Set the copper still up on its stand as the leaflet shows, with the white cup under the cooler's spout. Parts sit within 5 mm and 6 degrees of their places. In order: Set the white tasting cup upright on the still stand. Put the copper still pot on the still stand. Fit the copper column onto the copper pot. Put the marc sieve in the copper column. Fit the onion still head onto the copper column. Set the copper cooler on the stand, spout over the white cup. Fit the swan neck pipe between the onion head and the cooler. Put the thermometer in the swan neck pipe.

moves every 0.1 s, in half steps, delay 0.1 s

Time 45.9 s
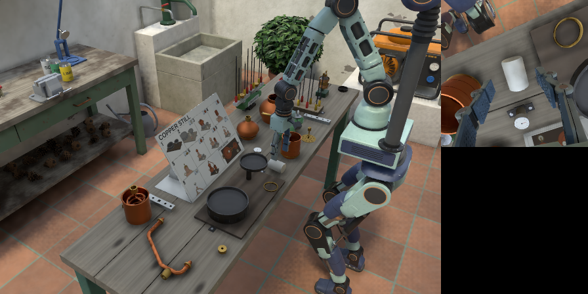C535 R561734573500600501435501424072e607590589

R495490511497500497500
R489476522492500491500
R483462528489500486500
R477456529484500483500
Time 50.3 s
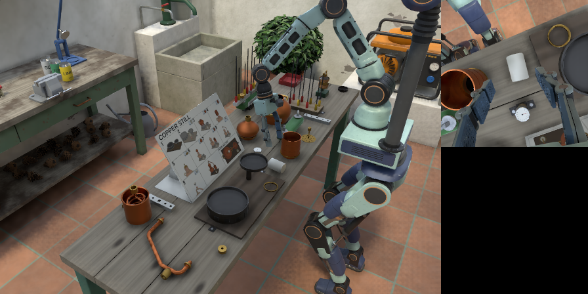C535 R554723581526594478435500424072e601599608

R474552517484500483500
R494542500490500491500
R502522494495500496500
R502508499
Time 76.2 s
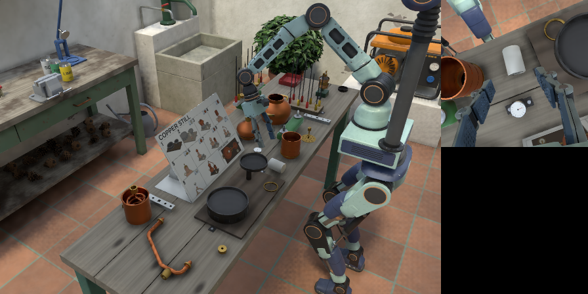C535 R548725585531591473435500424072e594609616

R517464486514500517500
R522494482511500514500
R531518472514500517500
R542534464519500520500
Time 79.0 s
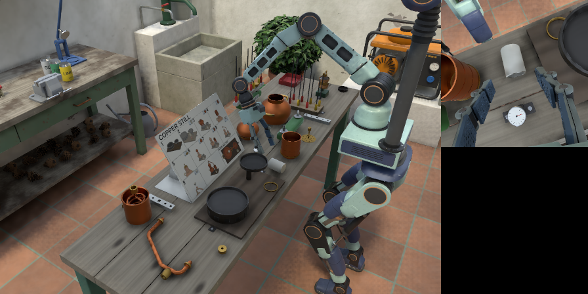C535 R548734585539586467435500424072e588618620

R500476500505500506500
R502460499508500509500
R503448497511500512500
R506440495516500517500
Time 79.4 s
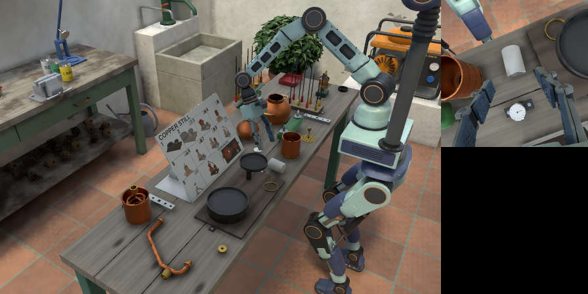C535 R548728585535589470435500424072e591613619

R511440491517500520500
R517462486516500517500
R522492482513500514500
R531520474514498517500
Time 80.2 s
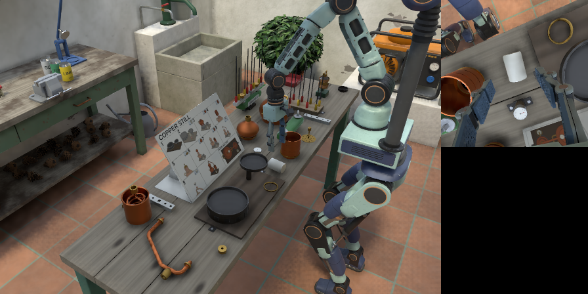C535 R559726575507600495435500424072e609591599

R511540491507500511500
R502524499503500505500
hold
R500500500
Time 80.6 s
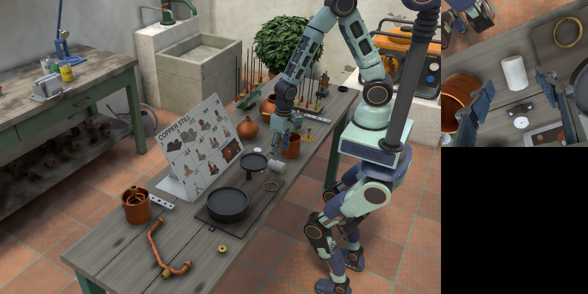C535 R561734573500600500435500424072e607590592

hold
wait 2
R497490510497500495500
R490478520494500492500
R482464526489500486500
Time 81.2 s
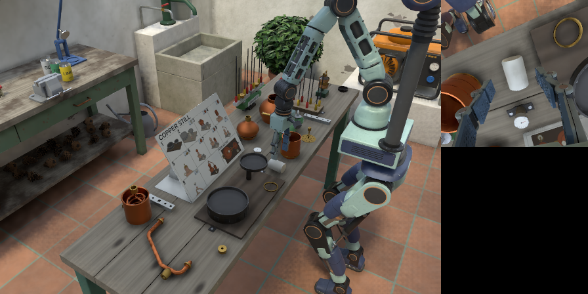C535 R561733574501600500435500424072e607591593

R477456527487500481500e502514557
R463458533482500478500
R451466538476500474500
R447482537476502474500
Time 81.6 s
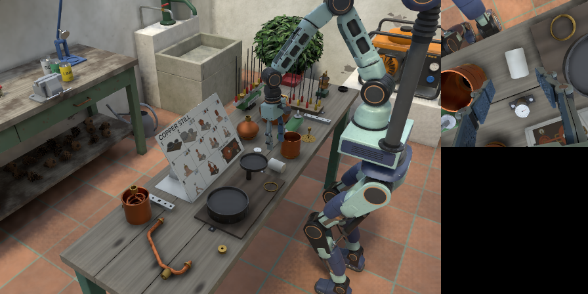C535 R556724580514598489435501424072e607594605

R456504529482502476500
R475532515483500478500
R492554500483500480500
R504558493486500483500
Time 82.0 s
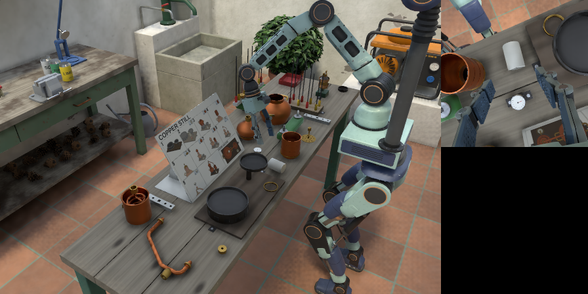C535 R547724586531591474435501424072e595608616

R507548490491500489500
R506528493495500494500
hold
R500500500
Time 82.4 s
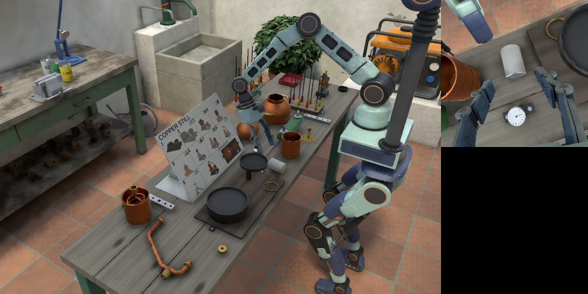C535 R548735585540586467435501424072e587619620

hold
R500498500
R500488500501500502500
R500476500503500505500
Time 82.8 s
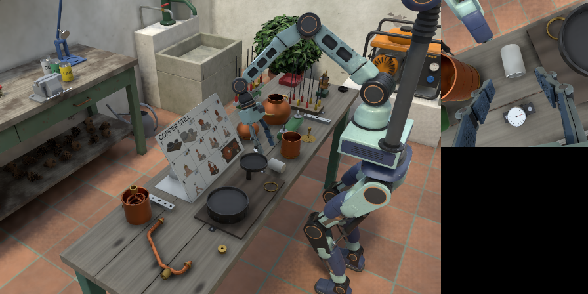C535 R548734585540586467435501424072e587619620

R500460500507500511500
R502448499513500514500
R508438494516500517500
R511444491517500520500e558430465
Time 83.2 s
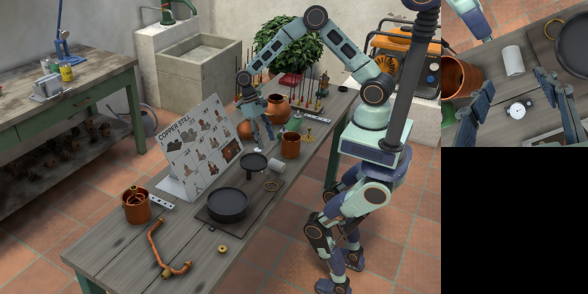C535 R548726585533590472435500424072e594609616

R517464486516500517500
R524494482513500514500
R531518472514500517500
R541534466517500522500
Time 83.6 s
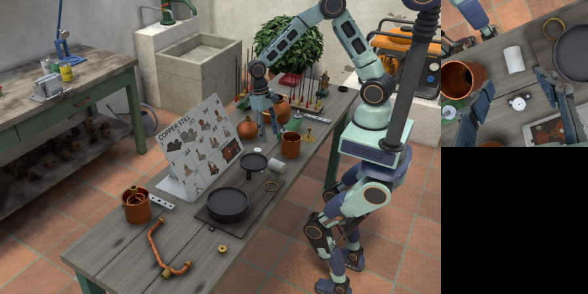C535 R551719582521596483435500424072e605596609

R544546465518500522500
R536552469518500522500
R523550480514498517500
R512542489509500511500
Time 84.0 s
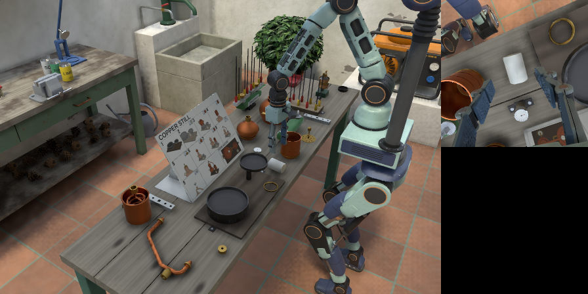C535 R560728575505600496434500424072e609590597

R503526497
hold
hold
hold
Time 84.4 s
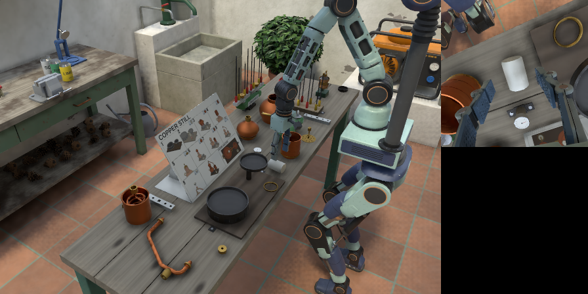C535 R561734573500600501434500425072e606591592

R495488511497498497500
R489476522492498491500
R484464526489500486500
R477456527487500481500
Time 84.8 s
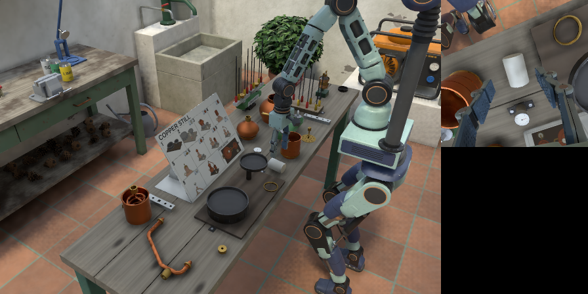C535 R560731575502600498435500424072e608591596

R463458533480500477500
R451466540476500474500
R449484537478500475500
R457502527482500476500e442572556
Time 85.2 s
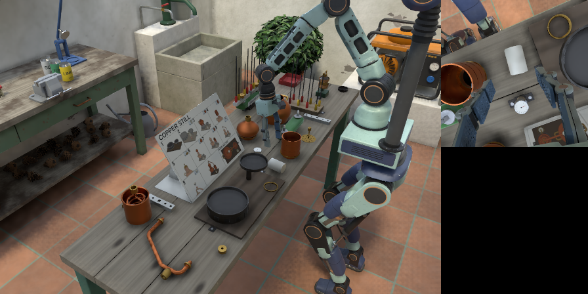C535 R553722583518597484435500424072e605596609

R475532513483500478500
R489556503483500480500
R502558492486500483500
R507546490489500488500
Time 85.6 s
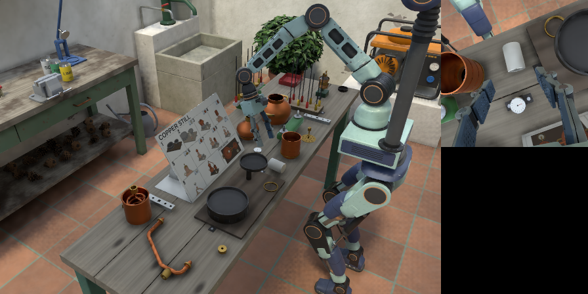C535 R547728586534589471435500424072e592613619

R506526493495500494500
hold
hold
hold
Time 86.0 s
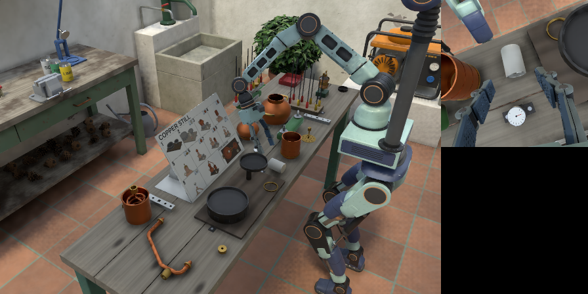C535 R548734585540585467435500424072e588619621

R500490500501500502500
R500476500503500505500
R502460499507500511500
R502448499513500514500
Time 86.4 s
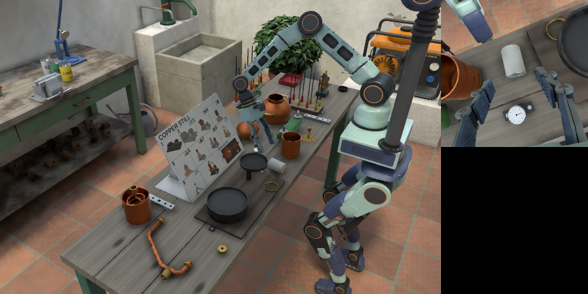C535 R548732585538587468435500424072e589617620

R507438496516500517500
R511440491517500520500
R517464486516500517500
R523494480513500514500
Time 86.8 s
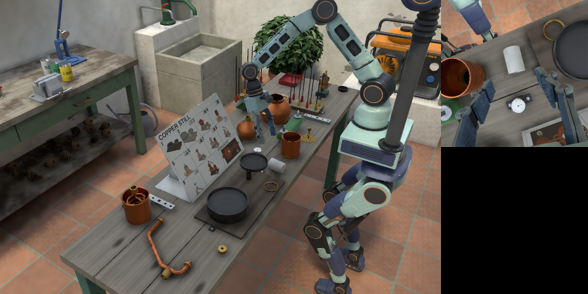C535 R549720584526594478435500424072e600601613

R533520472514500517500
R541534466518500522500
R542546464520500523500
R537554467518500522500
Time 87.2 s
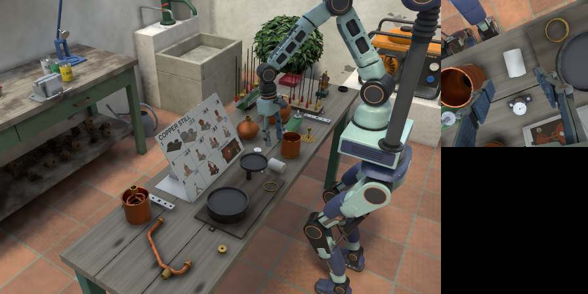C535 R556722578513599489435500424072e608592603

R523550480512500516500
R511542491507500511500
R502524499
R501508498
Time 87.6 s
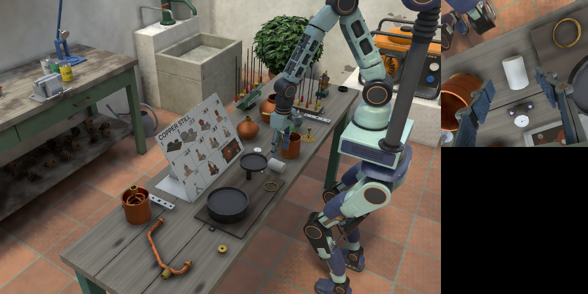C535 R561733573500600500435500424072e607590593

R500500500
hold
R499498502
R495488509497500497500e506502523
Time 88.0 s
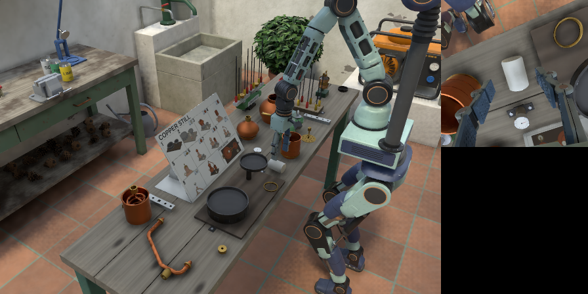C535 R561734573500600500435500424072e607591592

R490476520494500492500
R483464528489500486500
R476456526485500481500
R461456532480500477500
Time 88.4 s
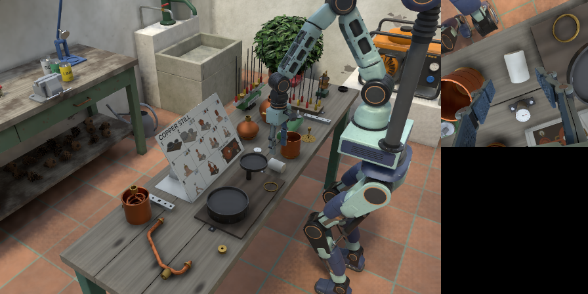C535 R559728578507600494435500424072e608591599

R451466538476500474500
R450484535478500475500
R456504529482500476500
R473532515483500478500
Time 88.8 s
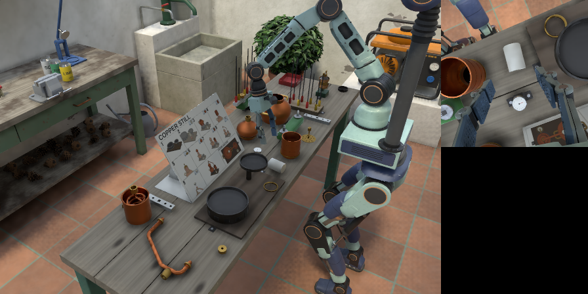C535 R549722585525594478435500424072e602600612

R491554502483500480500
R504558493486502483500
R507546490491502489500e470550523
R504526493495500494500
